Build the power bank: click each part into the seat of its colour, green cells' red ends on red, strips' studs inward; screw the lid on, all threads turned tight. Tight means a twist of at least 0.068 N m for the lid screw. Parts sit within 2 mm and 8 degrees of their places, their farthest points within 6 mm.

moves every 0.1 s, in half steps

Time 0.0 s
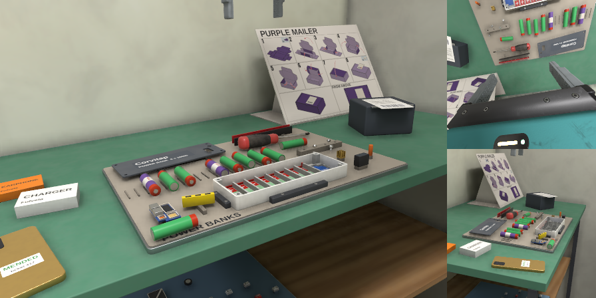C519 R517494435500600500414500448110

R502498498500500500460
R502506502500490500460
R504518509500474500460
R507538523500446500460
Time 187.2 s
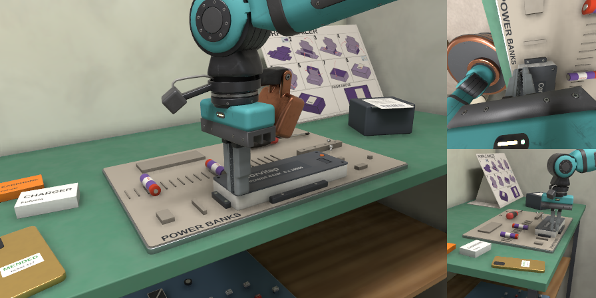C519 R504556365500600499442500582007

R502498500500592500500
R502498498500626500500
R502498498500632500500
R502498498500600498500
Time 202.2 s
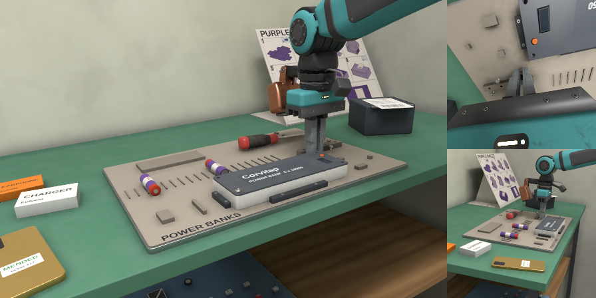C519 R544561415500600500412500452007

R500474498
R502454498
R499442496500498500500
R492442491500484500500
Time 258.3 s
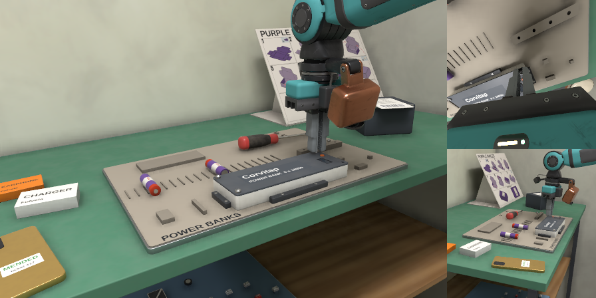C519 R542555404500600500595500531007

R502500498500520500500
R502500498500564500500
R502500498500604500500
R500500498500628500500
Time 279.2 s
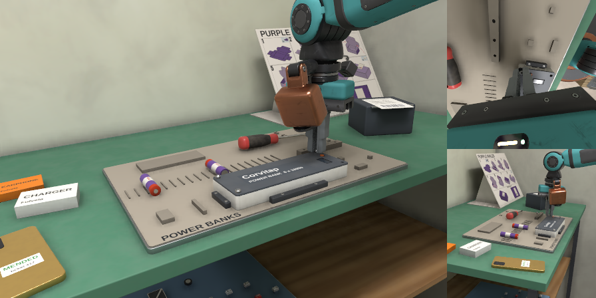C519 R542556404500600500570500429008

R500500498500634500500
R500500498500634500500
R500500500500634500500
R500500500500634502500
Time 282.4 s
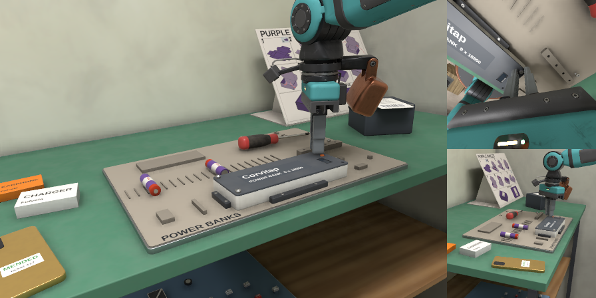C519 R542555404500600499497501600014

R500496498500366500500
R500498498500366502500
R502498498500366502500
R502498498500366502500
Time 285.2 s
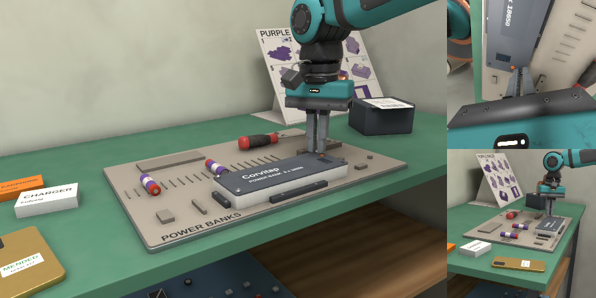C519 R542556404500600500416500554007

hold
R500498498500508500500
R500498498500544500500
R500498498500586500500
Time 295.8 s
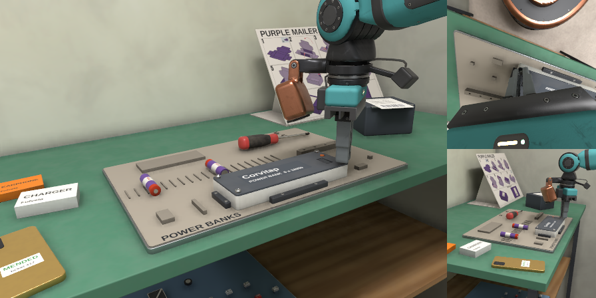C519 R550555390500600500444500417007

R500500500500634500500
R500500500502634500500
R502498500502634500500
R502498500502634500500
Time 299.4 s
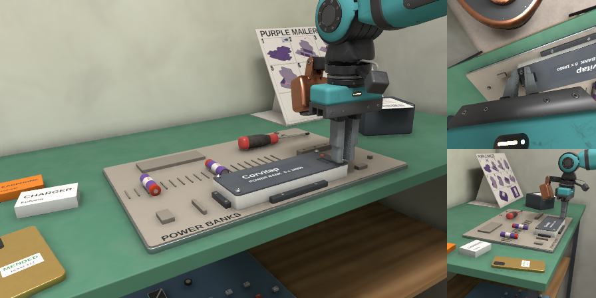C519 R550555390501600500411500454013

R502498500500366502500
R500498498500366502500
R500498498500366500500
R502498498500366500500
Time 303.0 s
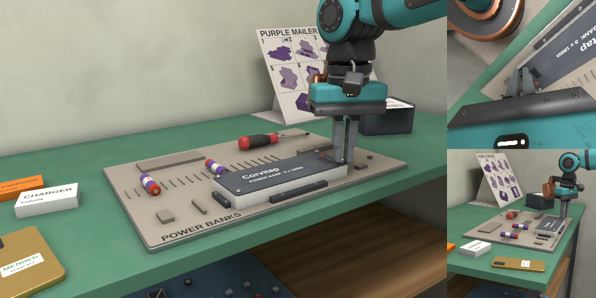C519 R550555389500600500401500512007

R502500500502634498500
R502500500500634498500
R502500500500634498500
R502500500500634500500
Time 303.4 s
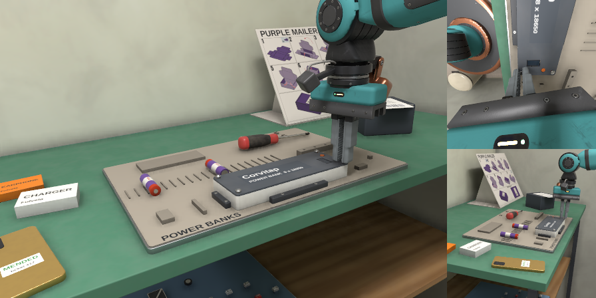C519 R550555390500600500441500581007

R502500500500634500500
R502500500500634500500
R502500500500632498500
R502500500500632498500
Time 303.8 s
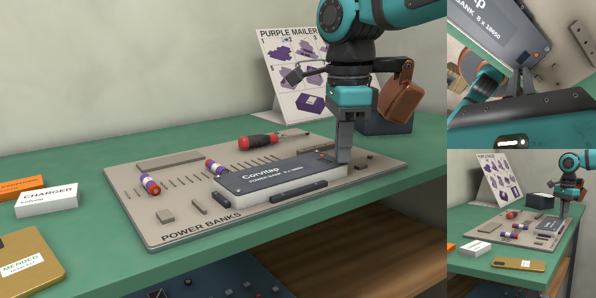C519 R550555390500600500518500598007

R502500500500630500500
R502500500500598500500
R502500498500554500500
hold
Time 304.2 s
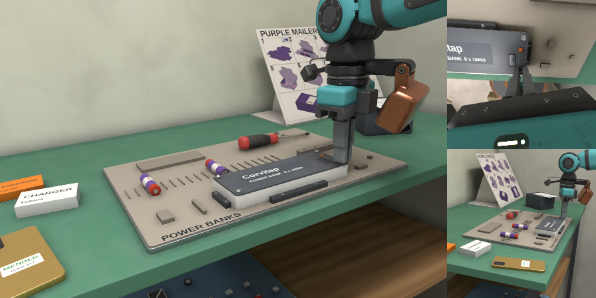C519 R550555390500600500572500569007

hold
hold
R502500498500454500510
R502500498500408500506
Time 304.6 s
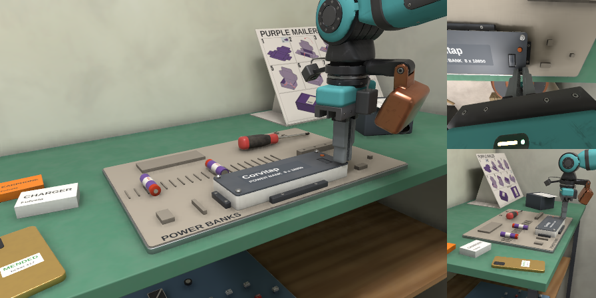C519 R550555390500600500570500572011

R502500498500374500500
R502498500500366500500
R502498500500366500500
R502498500500366500500
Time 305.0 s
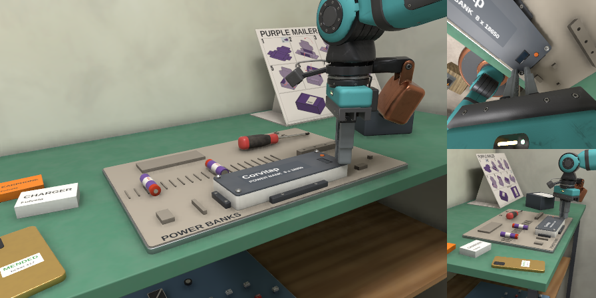C519 R550556390500600500499500600013

R500498498500366500500
R500498498500366500500
R500498498500366500500
R502498498502366500500
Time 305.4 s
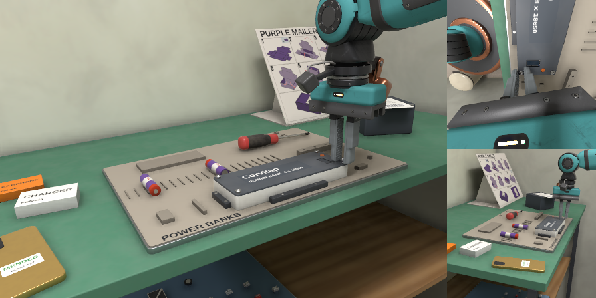C519 R550556390500600499426501568013

R502498498502366502500
R502498498500368502500
R502498500500368500500
R500498500500366500500
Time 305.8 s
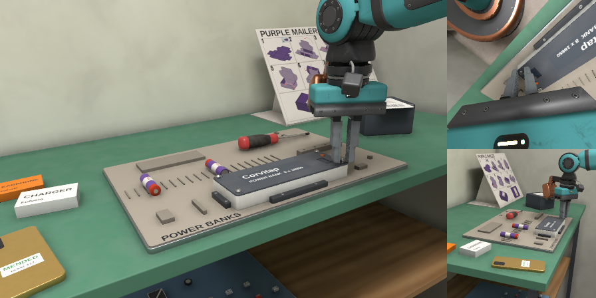C519 R550556390500600500400500493013

R500498500500366500500
R502498498500366500500
R502498498500366500500
R502498498500366502500
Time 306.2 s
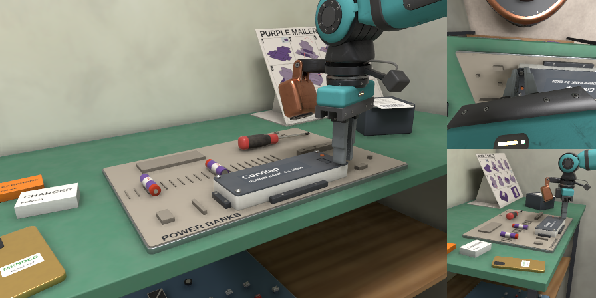C519 R550556390501600500429500429013

R500498500500366500500
R502498500500368500500
R502498500500368500500
R502498498498366500500
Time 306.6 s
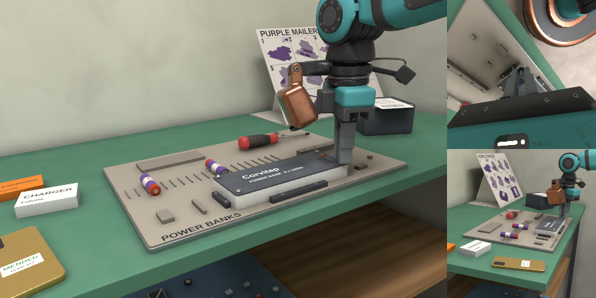C519 R550556390500600500513500401013

R500498498500366500500
R500498498500366500500
R500498498500366500500
R502498500500366500500
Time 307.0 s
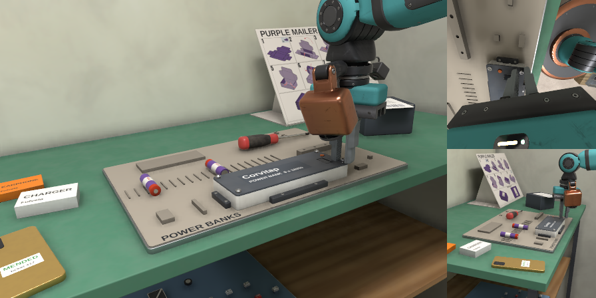C519 R550556390500600500581500442013

R502498500500366500500
R502498500500366500500
R500498498500388500487
R500498498500430500500
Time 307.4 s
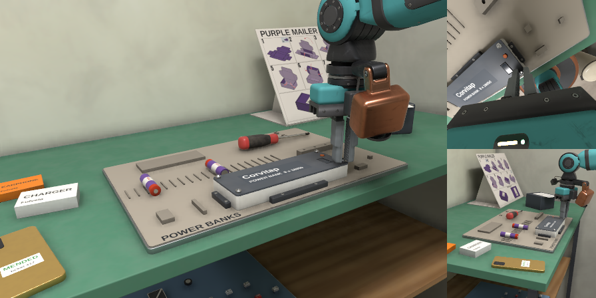C519 R550556390499600500599501517008

hold
hold
R502500498500520498500
R502500498500564500500
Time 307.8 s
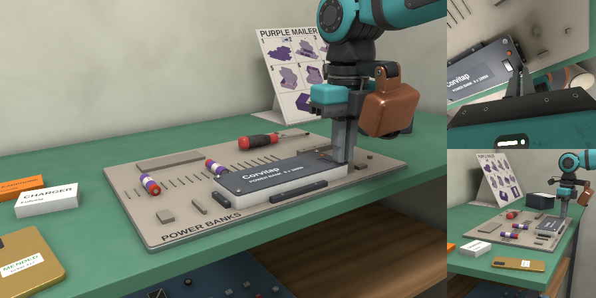C519 R550556390500600500596500527007

R502500498500604500500
R502500498500626500500
R500500498500632500500
R500500498500634500500
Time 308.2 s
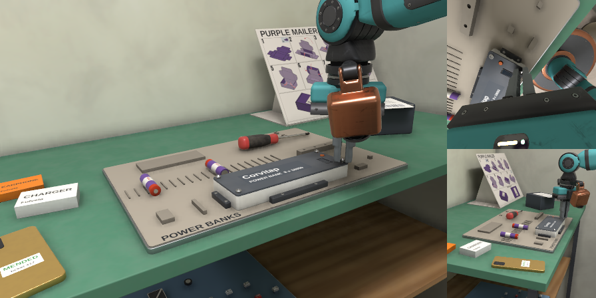C519 R550556390500600500592500460007

R500500498500634500500
R500500498500634502500
R500500498500634502500
R500500498500634502500
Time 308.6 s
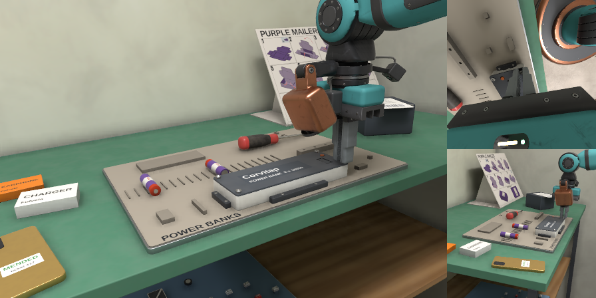C519 R550556390500600500534500406007

R500500500500634500500
R500500500500634500500
R500500500500634500500
R500500500502634500500
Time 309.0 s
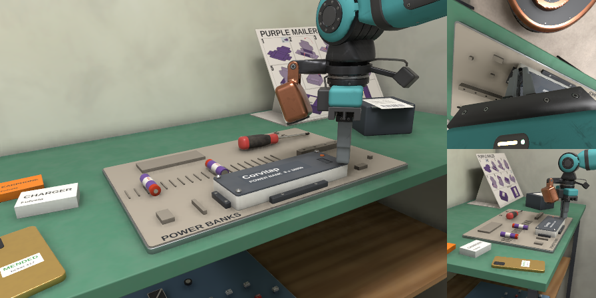C519 R550556390500600499454499411007

R500500500502632500500
R500500500502632500500
R500500500502634500500
R500500500502634500500
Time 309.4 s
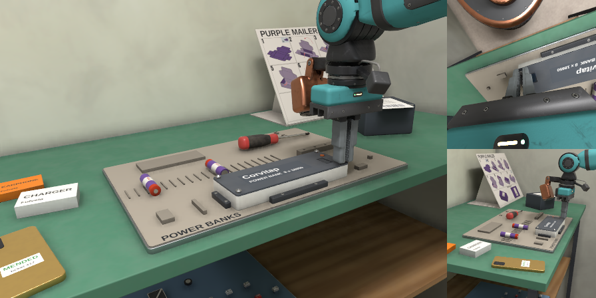C519 R550556390500600500404500472007

R500500500502634500500
R500500500500634500500
R500500500500634500500
R502500500500634500500
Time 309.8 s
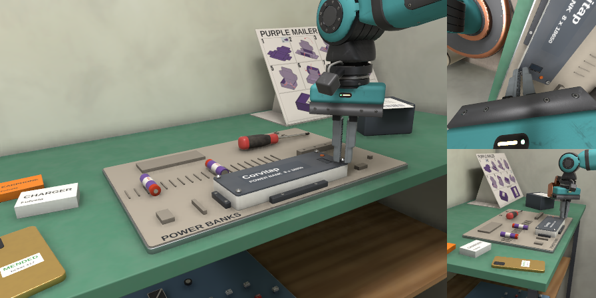C519 R550556390500600500414500551007

R502500500500634498500
R502500500500634498500
R502500500500632498500
R502500500500632500500
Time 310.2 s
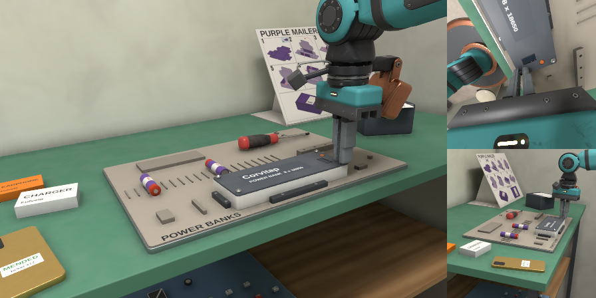C519 R550556390500600500478500598007

R502500500500634500500
R502500500500634500500
R502500500500630500500
R502500498500596500500
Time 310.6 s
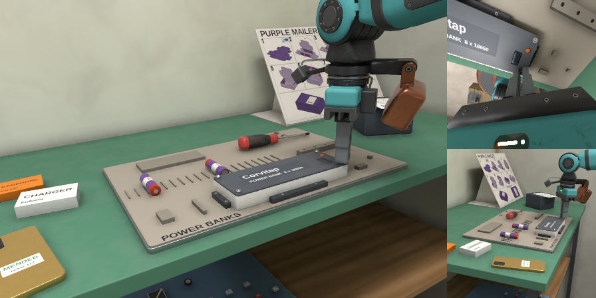C519 R550556390500600500555500583007

R502500498500554500500
hold
hold
hold
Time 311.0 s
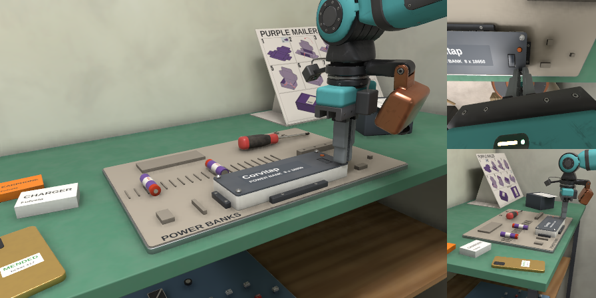C519 R550556390500600500574500568007

R502500498500454500510
R502500498500408500506
R502500498500374500500
R500498500500366500500
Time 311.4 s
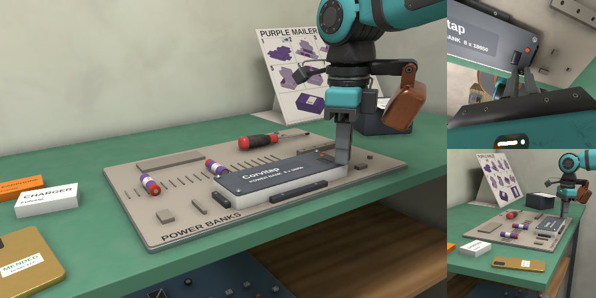C519 R550556390500600500539500592013

R500498500500366500500
R500498500500366500500
R502498498500366500500
R502498498502366500500
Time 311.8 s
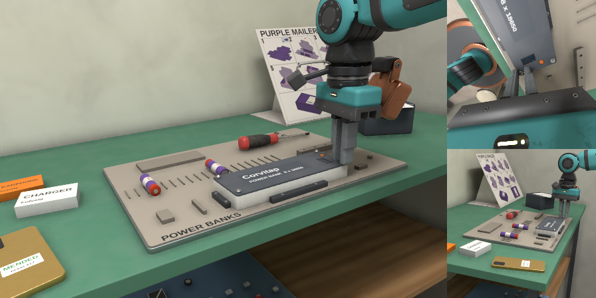C519 R550556390500600499460501591013

R502498498502366500500
R502498498502366500500
R502498498500366500500
R502498500500366500500
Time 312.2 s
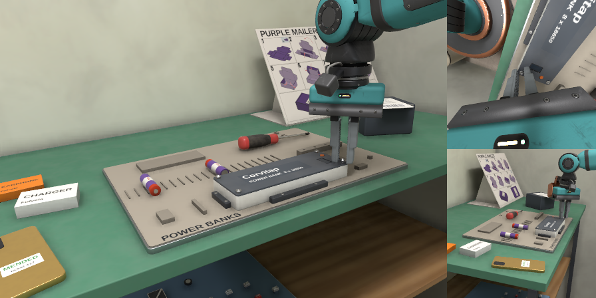C519 R550556390501600500406501533013

R500498500500368500500
R500498500500368502500
R500498498500366502500
R502498498500366500500
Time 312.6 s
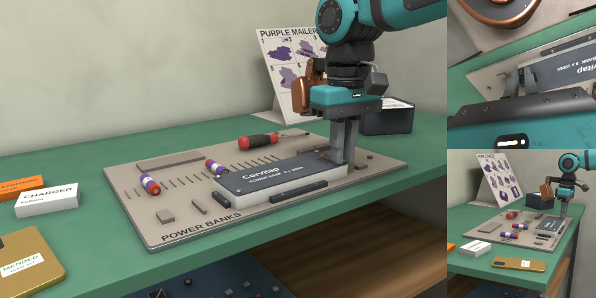C519 R550556390500600500411500454013

R502498498500366500500
R502498498500366500500
R502498500500366500500
R502498500500366500500
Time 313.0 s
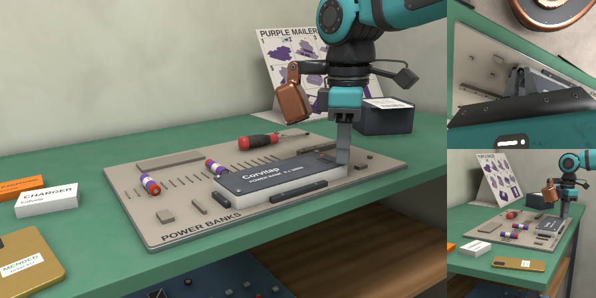C519 R550556390500600500473500404013

R500498500500366500500
R500498498498368500500
R500498498500368500500
R502498498500366500500
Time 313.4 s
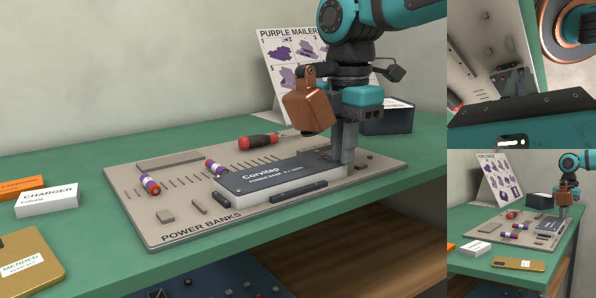C519 R550556390500600500551500414013

R502498498500366500500
R502498500500366500500
R500498500500366500500
R500498500500366500500
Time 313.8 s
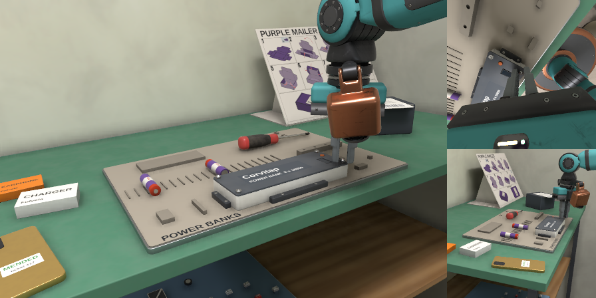C519 R550556390499600500598501479013

R500498498500388498487
R502498498500430498500
hold
hold
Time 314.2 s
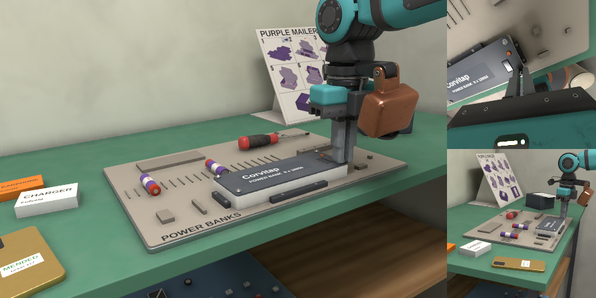C519 R550556390500600500596500529007

R502500498500520500500
R502500498500564500500
R502500498500604500500
R502500498500626500500
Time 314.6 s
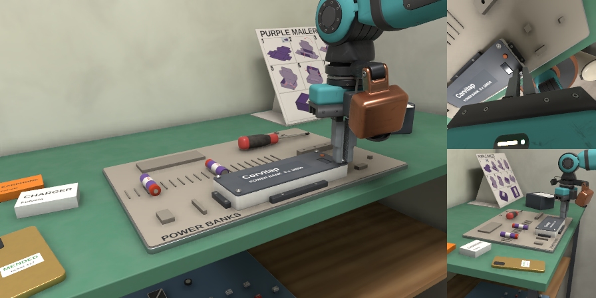C519 R550556390500600500600500508007

R502500498500632500500
R500500498500634500500
R500500498500634500500
R500500498500634502500
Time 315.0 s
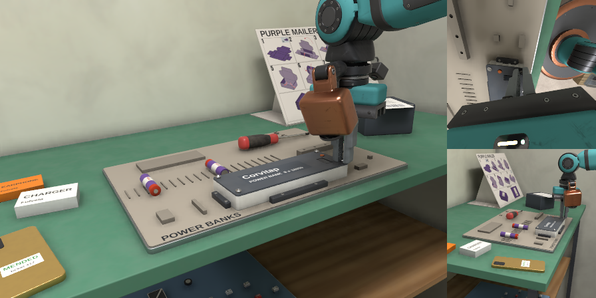C519 R550556390501600500568499427007

R500500498502634502500
R500500498502634502500
R500500500500632500500
R500500500500632500500
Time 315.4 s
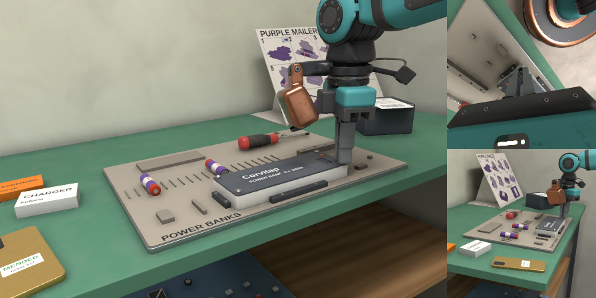C519 R550556390500600500504500400007

R500500500500634500500
R500500500502634500500
R500500500502634500500
R500500500502634500500
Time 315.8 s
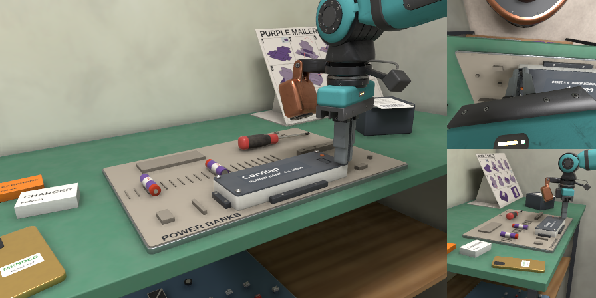C519 R550556390500600499423500436007

R500500500502634500500
R500500500502634500500
R500500500502634500500
R500500500500634500500
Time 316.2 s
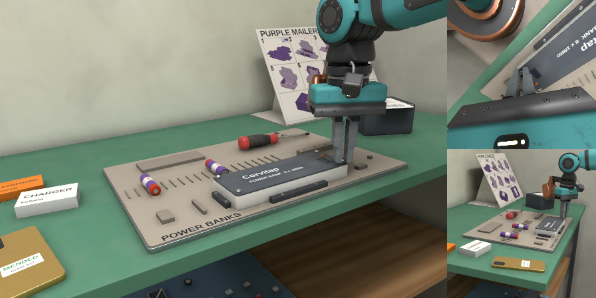C519 R550556390500600500401500513007

R502500500500634500500
R502498500500632500500
R502498500500632498500
R502498500500634498500
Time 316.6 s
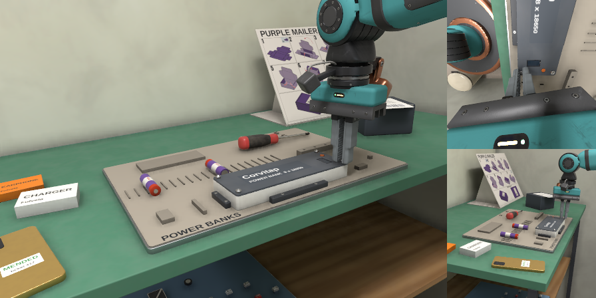C519 R550556390500600500441500581007

R502498500500634498500
R502498500500634500500
R502498500500634500500
R502498500500634500500
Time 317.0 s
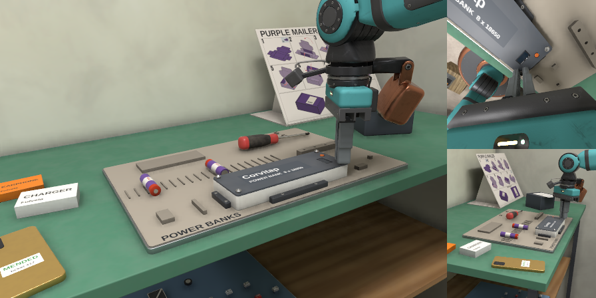C519 R550556390500600500518500598007

R502498500500630498500
R502498500500596498500
R502498498500552500500
R502498498500518500500
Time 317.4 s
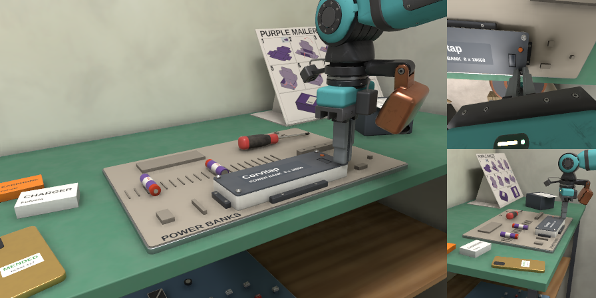C519 R550556390500600500572500569007

hold
hold
R502498498500454500510
R502498498500408500506
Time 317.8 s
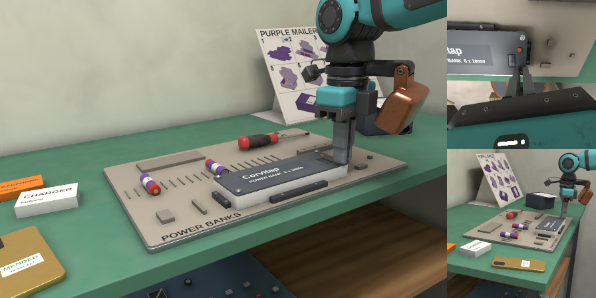C519 R550556390500600500570500572011

R502500498500374500500
R502500500500368500500
R500498500500368500500
R500498500500366500500
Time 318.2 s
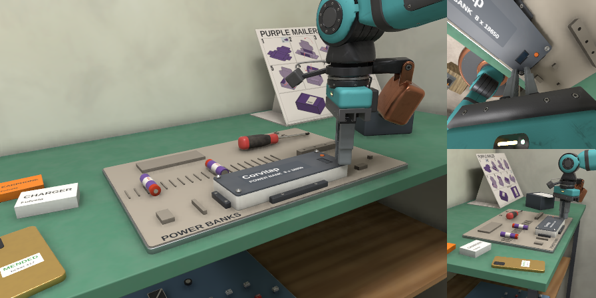C519 R550556390500600500499500600013

R500498498500366500500
R502498498500366500500
R502498498500366500500
R502498498500366502500
